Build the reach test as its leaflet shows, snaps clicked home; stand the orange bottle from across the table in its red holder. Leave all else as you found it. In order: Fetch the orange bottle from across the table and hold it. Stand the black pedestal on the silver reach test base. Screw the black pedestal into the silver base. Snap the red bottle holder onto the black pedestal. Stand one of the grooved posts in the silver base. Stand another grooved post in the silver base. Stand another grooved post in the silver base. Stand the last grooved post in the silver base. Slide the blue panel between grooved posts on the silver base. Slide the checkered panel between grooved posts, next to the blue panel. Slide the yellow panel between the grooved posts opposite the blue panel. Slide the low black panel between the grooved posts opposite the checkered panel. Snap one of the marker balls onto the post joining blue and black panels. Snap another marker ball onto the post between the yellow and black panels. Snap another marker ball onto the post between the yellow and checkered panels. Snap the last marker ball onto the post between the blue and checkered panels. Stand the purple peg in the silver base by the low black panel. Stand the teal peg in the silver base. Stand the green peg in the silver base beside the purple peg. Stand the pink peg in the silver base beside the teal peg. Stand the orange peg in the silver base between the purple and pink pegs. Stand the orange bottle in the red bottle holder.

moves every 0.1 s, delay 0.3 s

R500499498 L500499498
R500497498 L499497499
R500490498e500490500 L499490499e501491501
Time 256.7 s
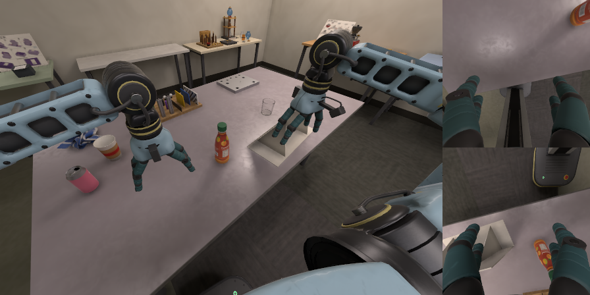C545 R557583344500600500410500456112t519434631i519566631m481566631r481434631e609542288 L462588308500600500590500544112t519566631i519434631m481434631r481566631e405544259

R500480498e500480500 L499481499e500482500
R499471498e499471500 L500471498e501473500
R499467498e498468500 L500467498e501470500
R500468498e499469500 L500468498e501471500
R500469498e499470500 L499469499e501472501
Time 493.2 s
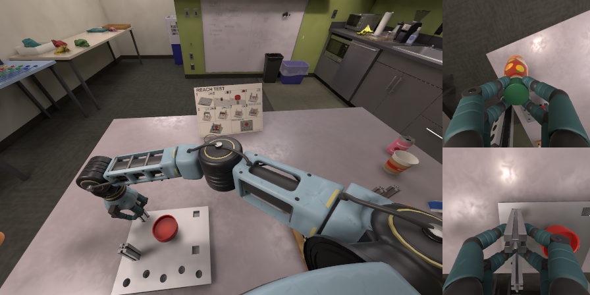C545 R425640304500600500600500509018t519483630i519516630m481506627r481494627e501571301 L347574274500600500528500596016t519516630i519484630m481487630r481512630e378545209

R503498499500499500500 Li506536476m506528483r506471483
R503499499500498500500 Li506536476m506528483r506471483
R503501499 Li506536476m506528483r506471483
R502503499 Li506536476m506528483r506471483
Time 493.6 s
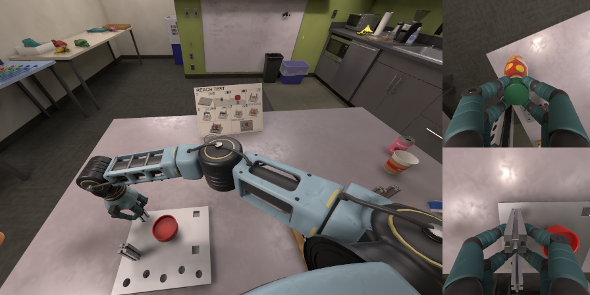C545 R425640304500600500600500509018t519483630i519516630m481506627r481494627e501571301 L347574274500600500528500596016t519516630i519484630m481487630r481512630e378545209

R502505499 Li506536476m506528483r506471483
R502505499 Li506536475m506528483r506471482
R502506499 Li506536475m506528483r506471482
R502506499 Li506536476m506528483r506471483
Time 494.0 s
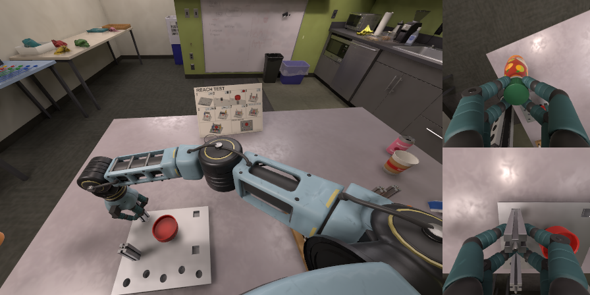C545 R425641304500600500599500511018t519483630i519516630m481506627r481494627e501572301 L347574274500600500528500596016t519516630i519484630m481487630r481512630e378545209

R502506499 Li506536476m506528483r506471483
R502506499 Li506536476m506528483r506471483
R502506499 Li506536476m506528483r506471483
R503506499 Li506536476m506528483r506471483
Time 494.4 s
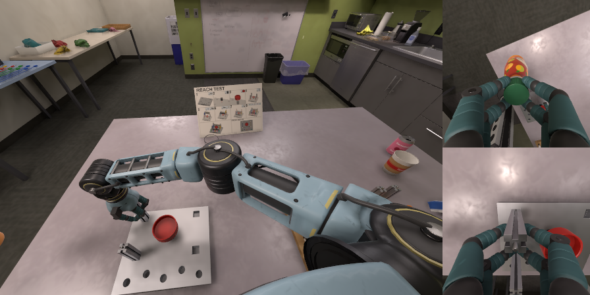C545 R425643304500600500599500511018t519483630i519516630m481506627r481494627e501573300 L347574274500600500528500596016t519516630i519484630m481487630r481512630e378545209

R503506499 Li506536476m506528483r506471483
R503506500 Li506536476m506528483r506471483
R502506500 Li506536475m506528483r506471482
R502505499 Li506536475m506528483r506471482
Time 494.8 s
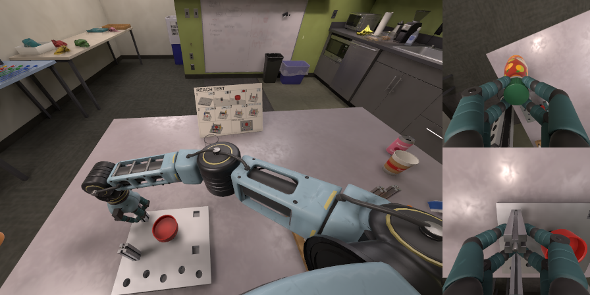C545 R425645303500600500599500511018t519483630i519516630m481506627r481494627e501574300 L347574274500600500528500596016t519516630i519484630m481487630r481512630e378545209

R502503499 Li506536476m506528483r506471483
Li506536476m506528483r506471483
Li506536476m506528483r506471483
Li506536476m506528483r506471483
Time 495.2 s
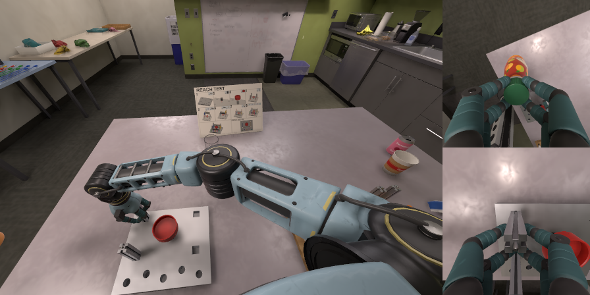C545 R425647304500600500599500511018t519483630i519516630m481506627r481494627e501575299 L347574274500600500528500596016t519516630i519484630m481487630r481512630e378545209

Li506536476m506528483r506471483
R502499499 Li506536476m506528483r506471483
Li506536476m506528483r506471483
Li506536475m506528483r506471482
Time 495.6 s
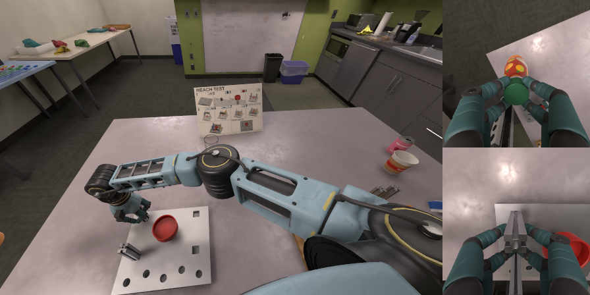C545 R425647304500600500599500511018t519483630i519516630m481506627r481494627e500575299 L347574274500600500528500596016t519516630i519484630m481487630r481512630e378545209

Li506536475m506528483r506471482
Li506536476m506528483r506471483
Li506536476m506528483r506471483
Rt500508498i500487496m500495498r500505498 Li506536476m506528483r506471483
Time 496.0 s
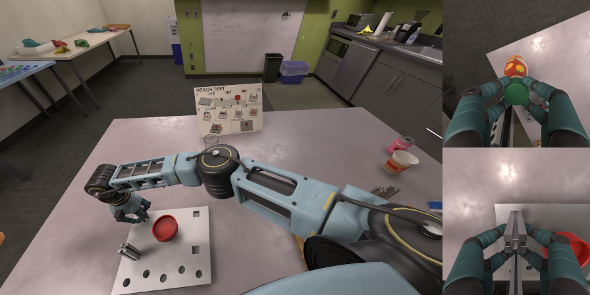C545 R425647304500600500599500511018t519483630i519516630m481506627r481494627e501575299 L347574274500600500528500596016t519516630i519484630m481487630r481512630e378545209

Rt500502499i500497499m500499499r500501499 Li506536476m506528483r506471483
R502498499t500498500i500501500m500502500r500498500 Li506536476m506528483r506471483
R502498499t500496500i500503500m500504500r500496500 Li506536476m506528483r506471483
R502495499t500493500i500506500m500509501r500491501 Li506536475m506528483r506471482
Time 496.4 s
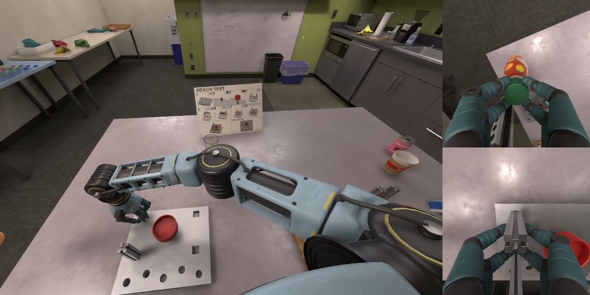C545 R425647304500600500599500511019t519482630i519517631m481506627r481494627e501575299 L347574274500600500528500596016t519516630i519484630m481487630r481512630e378545209

R502488499t500492500i500509500m500514502r500486502 Li506536475m506528483r506471482
R503477499t500496500i500506500m500513503r500487503 Li506536476m506528483r506471483
R504464500m500510502r500490502 Li506536476m506528483r506471483
R509454501500501500500 Li506536476m506528483r506471483
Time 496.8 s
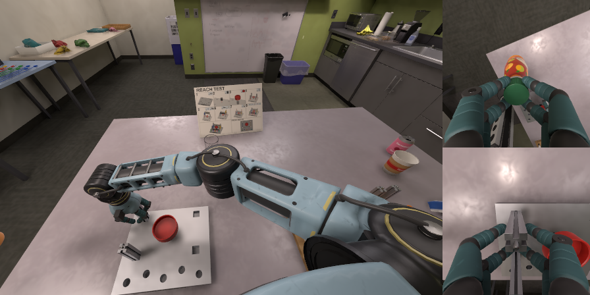C545 R425646303500600500599500511032t519475631i519523631m481515628r481485628e501574299 L347574274500600500528500596016t519516630i519484630m481487630r481512630e378545209

R521448504500504500500m500504501r500496501 Li506536476m506528483r506471483
R537449508500507500500 Li506536476m506528483r506471483
R554457511500511500500 Li506536476m506528483r506471483
R566467513499513500500 Li506536475m506528483r506471482
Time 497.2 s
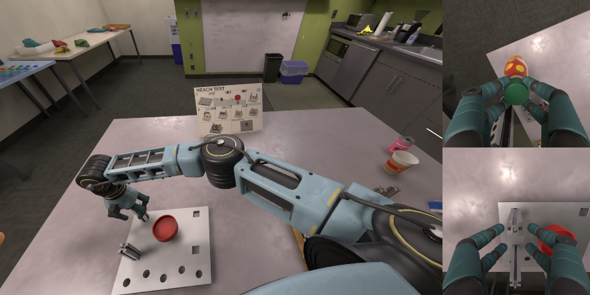C545 R426636304500600500599500510036t519474631i519526631m481524630r481476630e502571302 L347574274500600500528500596016t519516630i519484630m481487630r481512630e378545209

R573478514499515499500 Li506536475m506528483r506471482
R576485515499515499500 Li506536476m506528483r506471483
R578491514499516498500 Li506536476m506528483r506471483
R578494514499516498500 Li506536476m506528483r506471483
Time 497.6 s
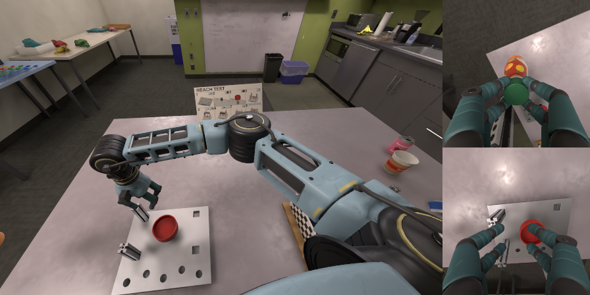C545 R444623308498600501600502498036t519474631i519526631m481526631r481475631e521563317 L347574274500600500528500596016t519516630i519484630m481487630r481512630e378545209

R579496513499516498500 Li506536476m506528483r506471483
R579498513499516499500 Li506536476m506528483r506471483
R579498512499516499500 Li506536476m506528483r506471483
R579499511499516499500 Li506536476m506528483r506471483
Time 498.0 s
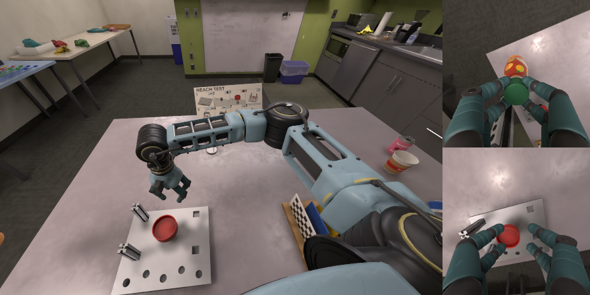C545 R464620312499600501599501483036t519474631i519526631m481526631r481474631e538562323 L347574274500600500528500596016t519516630i519484630m481487630r481512630e378545209

R579499511499516499500 Li506536475m506528483r506471482
R579499510499515498500 Li506536475m506528483r506471482
R579499510500515498500 Li506536476m506528483r506471483
R579499509500516499500 Li506536476m506528483r506471483
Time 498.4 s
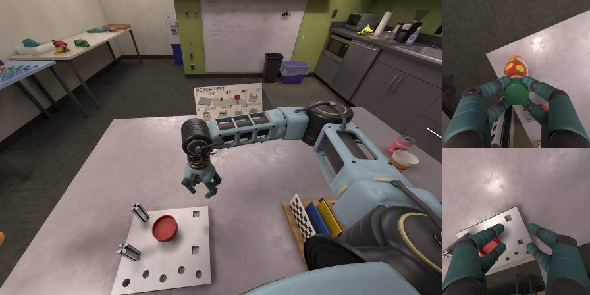C545 R487620316499600500594501467036t519474631i519526631m481526631r481474631e561562324 L346574274500600500528500596016t519516630i519484630m481487630r481512630e378545209

R579499509500516499500 Li506536476m506528483r506471483
R579499508499516499500 Li506536476m506528483r506471483
R579499508499516499500 Li506536476m506528483r506471483
R579499507499516499500 Li506536476m506528483r506471483
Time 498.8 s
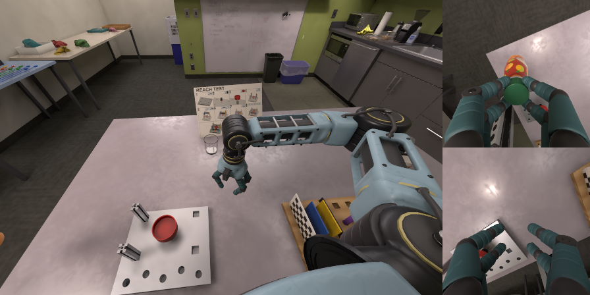C545 R513619320499600501587501450036t519474631i519526631m481526631r481474631e591561312 L346574274500600500528500596016t519516630i519484630m481487630r481512630e378545209

R579499507500516499500 Li506536476m506528483r506471483
R579499506500516499500 Li506536475m506528483r506471482
R580499505500516499500e532496434 Li506536475m506528483r506471482
R580499505500516499500e525498436 Li506536476m506528483r506471483
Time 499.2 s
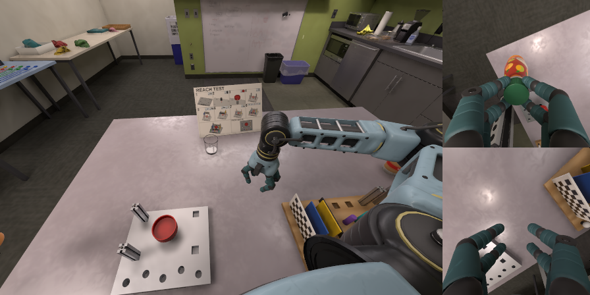C545 R536619323499600500577501436036t519474631i519526631m481526631r481474631e608559294 L346574274500600500528500596016t519516630i519484630m481487630r481512630e377545209

R580499504500516499500 Li506536476m506528483r506471483
R580499504500516499500 Li506536476m506528483r506471483
R580499503500516499500 Li506536476m506528483r506471483
R580499502500516499500e504500457 Li506536476m506528483r506471483
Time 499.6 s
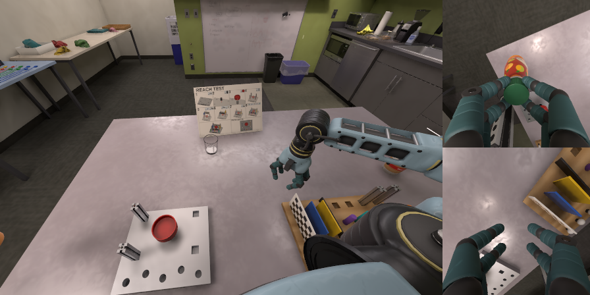C545 R557618325499600500567501426036t519474631i519526631m481526631r481474631e616558278 L346573274500600500528500596016t519516630i519484630m481487630r481512630e377545209

R580499502500516499500 Li506536476m506528483r506471483
R580499501500516499500 Li506536475m506528483r506471482
R580499501500516499500 Li506536476m506528483r506471483
R581499500500516499500e499499483 Li506536476m506528483r506471483
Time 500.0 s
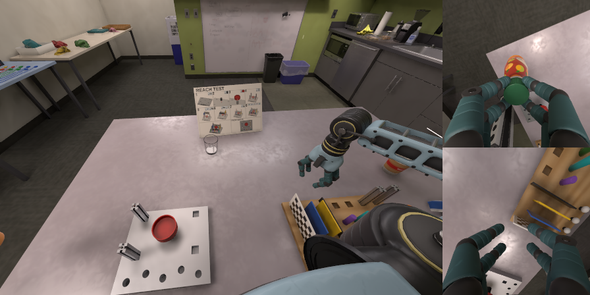C545 R581618326499600500554501416036t519474631i519526631m481526631r481474631e619557261 L346574274500600500528500596016t519516630i519484630m481487630r481512630e377545209

R581500500500516499500e500502488 Li506536476m506528483r506471483
R580501499500515499500 Li506536476m506528483r506471483
R580502498500515499500 Li506536476m506528483r506471483
R579505497500515499500 Li506536475m506528483r506471482
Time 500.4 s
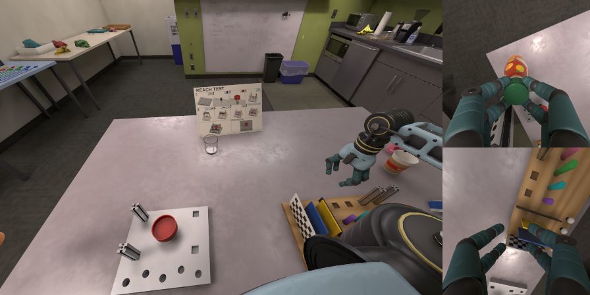C545 R604618327499600500539500408036t519474631i519526631m481526631r481474631e619557252 L346573274500600500528500596016t519516630i519484630m481487630r481512630e377545209

R578509497500515499500e501503509 Li506536475m506528483r506471482
R572514497500515498500e501505514 Li506536476m506528483r506471483
R559521497500512498500 Li506536476m506528483r506471483
R544526497500509498500 Li506536476m506528483r506471483
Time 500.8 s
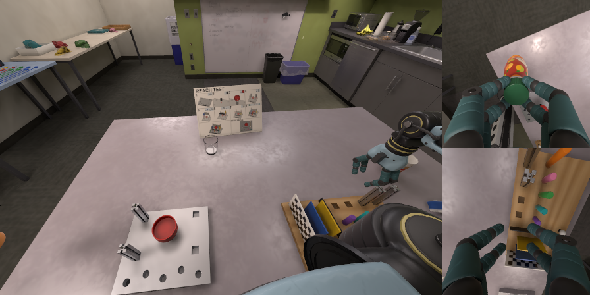C545 R628619327498600500524500403036t519474631i519526631m481526631r481474631e619558251 L346574274500600500528500596016t519516630i519484630m481487630r481512630e377545209

R527525497 Li506536476m506528483r506471483
R515521498 Li506536476m506528483r506471483
R507514498 Li506536476m506528483r506471483
R503509498 Li506536475m506528483r506471482
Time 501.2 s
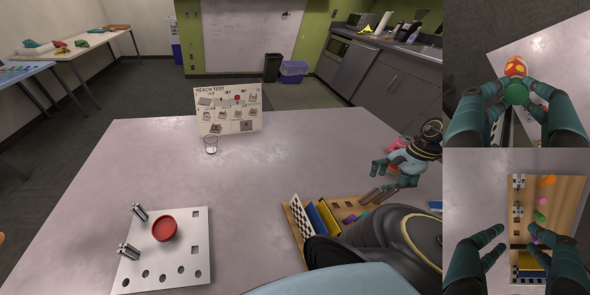C545 R645625327499600500511500401036t519474631i519526631m481526631r481474631e619559255 L346573274500600500528500596016t519516630i519484630m481487630r481512630e377545209

Li506536475m506528483r506471482
Li506536476m506528483r506471483
R501501499 Li506536476m506528483r506471483
Li506536476m506528483r506471483
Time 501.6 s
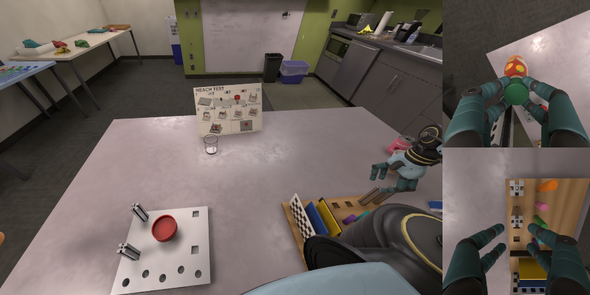C545 R647630327500600500510500401036t519474631i519526631m481526631r481474631e619559257 L346573274500600500528500596016t519516630i519484630m481487630r481512630e377545209

Li506536476m506528483r506471483
Li506536476m506528483r506471483
Li506536476m506528483r506471483
Li506536476m506528483r506471483
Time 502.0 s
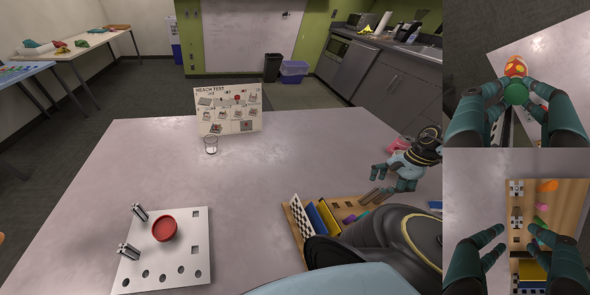C545 R647630327500600500510500401036t519474631i519526631m481526631r481474631e619559257 L346573274500600500528500596016t519516630i519484630m481487630r481512630e377545209

R499500499 Li506536475m506528483r506471482
Li506536475m506528483r506471482
Li506536476m506528483r506471483
Li506536476m506528483r506471483
Li506536476m506528483r506471483
Li506536476m506528483r506471483
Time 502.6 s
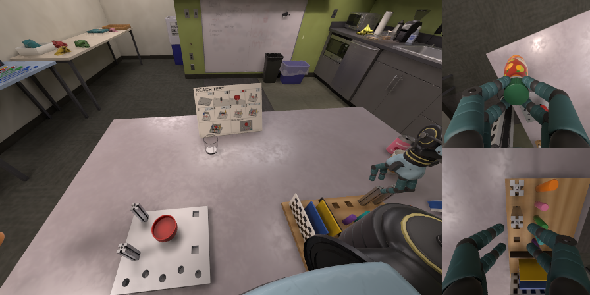C545 R647630327500600500510500401036t519474631i519526631m481526631r481474631e619559257 L346573274500600500528500596016t519516630i519484630m481487630r481512630e377545209

Li506536476m506528483r506471483
Li506536476m506528483r506471483
R501506498 Li506536476m506528483r506471483
R501513498500501500500 Li506536475m506528483r506471482
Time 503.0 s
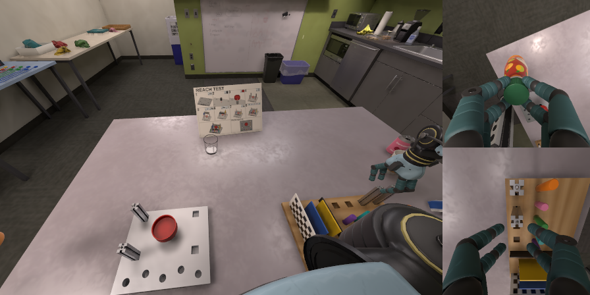C545 R647630327500600500510500401036t519474631i519526631m481526631r481474631e619559257 L346573274500600500528500596016t519516630i519484630m481487630r481512630e377545209

R501524498 Li506536475m506528483r506471482
R501533498e499509506 Li506536476m506528483r506471483
R501536499 Li506536476m506528483r506471483
R500535499 Li506536476m506528483r506471483
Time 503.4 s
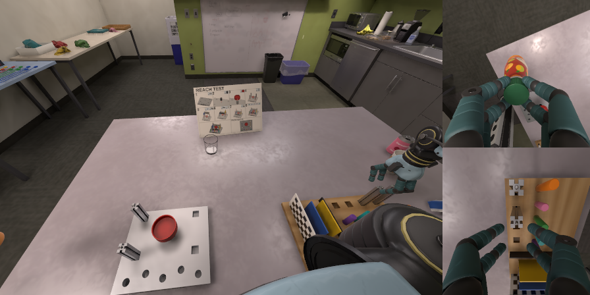C545 R647631327500600500510500400036t519474631i519526631m481526631r481474631e619560257 L346573274500600500528500596016t519516630i519484630m481487630r481512630e377545209

R500528499 Li506536476m506528483r506471483
R500520499501500500500 Li506536476m506528483r506471483
R501512498 Li506536476m506528483r506471483
Li506536475m506528483r506471482
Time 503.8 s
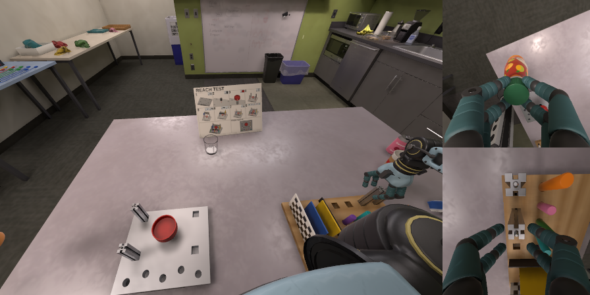C545 R647642326500600499509499400036t519474631i519526631m481526631r481474631e619562260 L346574274500600500528500596016t519516630i519484630m481487630r481512630e377545209

Li506536475m506528483r506471482
Li506536476m506528483r506471483
Li506536476m506528483r506471483
Li506536476m506528483r506471483
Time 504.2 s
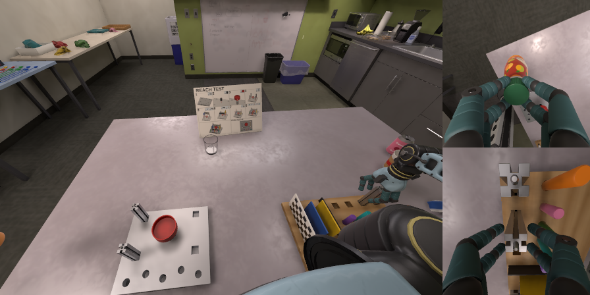C545 R647647326500600500509500400036t519474631i519526631m481526631r481474631e619563261 L346574274500600500528500596016t519516630i519484630m481487630r481512630e377545209

R500500499t500501500i500498500m500498500r500502500 Li506536476m506528483r506471483
Rt500511500i500489500m500490500r500510500 Li506536476m506528483r506471483
Rt500509500i500492500m500492500r500508500 Li506536476m506528483r506471483
Rt500503499i500494498m500493498r500507498 Li506536476m506528483r506471483
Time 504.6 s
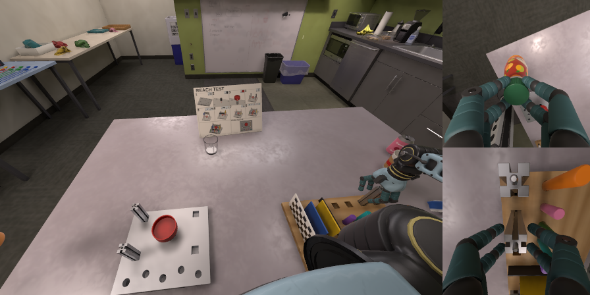C545 R647648326500600500509500400036t519474631i519526631m481526631r481475631e619563261 L346574274500600500528500596016t519516630i519484630m481487630r481512630e377545209

Rt500499500i500501500m500496500r500504500 Li506536475m506528483r506471482
Rt500504499i500493498m500494498r500506498 Li506536475m506528483r506471482
Rt500510498i500486496m500488496r500512496 Li506536476m506528483r506471483
Rt500513496i500481493m500483493r500516493 Li506536476m506528483r506471483
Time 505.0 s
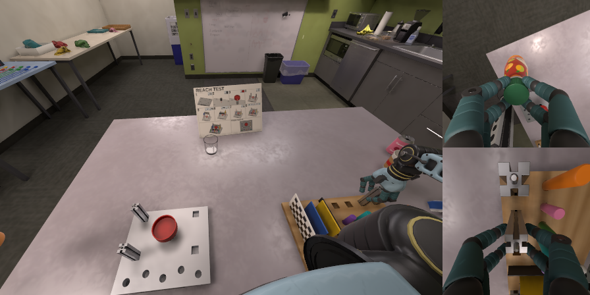C545 R647648326500600500509500400022t519481630i519519630m481517630r481483630e619563261 L346574274500600500528500596016t519516630i519484630m481487630r481512630e377545209

Rm500487494 Li506536476m506528483r506471483
R501493499t500513495i500481492m500491496r500509496 Li506536476m506528483r506471483
R500483499r500508497 Li506536476m506528483r506471483
R494472501500499500500 Li506536476m506528483r506471483
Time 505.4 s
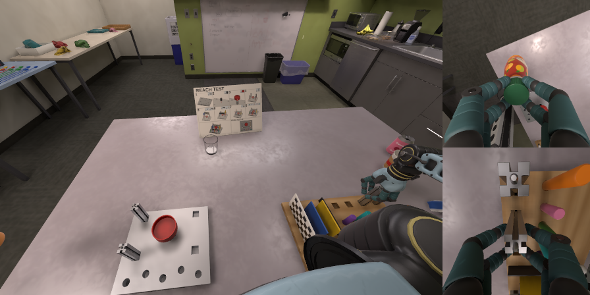C545 R647648326500600500509500400018t519483630i519517630m481506627r481494627e619563261 L346574274500600500528500596016t519516630i519484630m481487630r481512630e377545209

R485463503500496500500 Li506536475m506528483r506471482
R468463508500492500500e501492490 Li506536476m506528483r506471483
R450467512500487500500e501495493 Li506536476m506528483r506471483
R436476514500483500500e500497497 Li506536476m506528483r506471483
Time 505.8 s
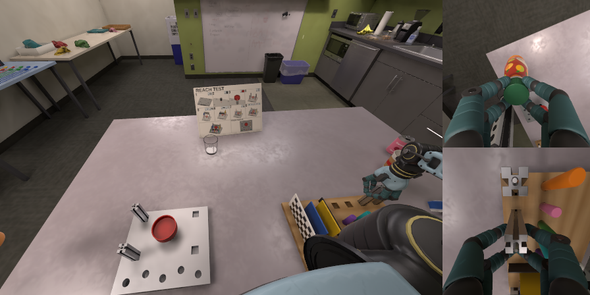C545 R646643326500600500510500400018t519483630i519517630m481506627r481494627e619561259 L346574274500600500528500596016t519516630i519484630m481487630r481512630e377545209

R428483515500481501500e500498502 Li506536476m506528483r506471483
R425489514500480501500e500498508 Li506536475m506528483r506471482
R423492512500480501500e500498514 Li506536475m506528483r506471482
R421494510500480501500e499499518 Li506536476m506528483r506471483
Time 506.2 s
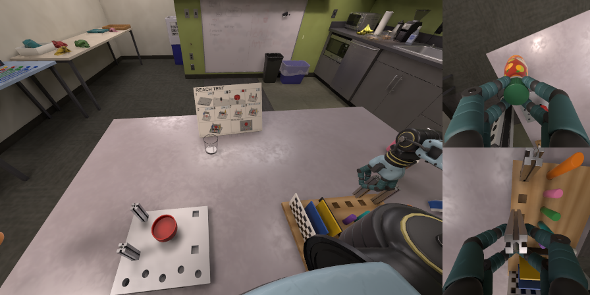C545 R632632330501600500523500403018t519483630i519517630m481506627r481494627e619559257 L346573274500600500528500596016t519516630i519484630m481487630r481512630e377545209

R420496508499480501500e499499523 Li506536476m506528483r506471483
R420497506500480501500e497501527 Li506536476m506528483r506471483
R420497505500479501500e496501532 Li506536476m506528483r506471483
R420497502500479501500e494502535 Li506536476m506528483r506471483
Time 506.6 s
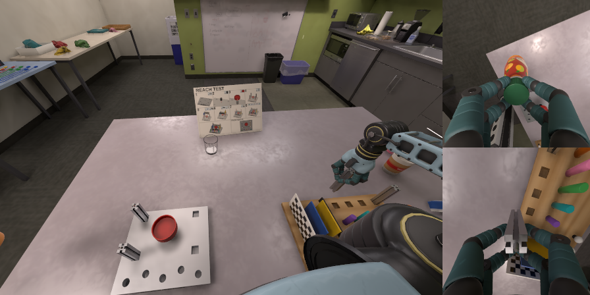C545 R611631334501600500540500408018t519483630i519517630m481506627r481494627e619559259 L346574274500600500528500596016t519516630i519484630m481487630r481512630e377545209

R420497500500479501500e492502539 Li506536476m506528483r506471483
R420498497500480501500 Li506536476m506528483r506471483
R421498495500480501500 Li506536475m506528483r506471482
R421498493500480501500 Li506536475m506528483r506471482
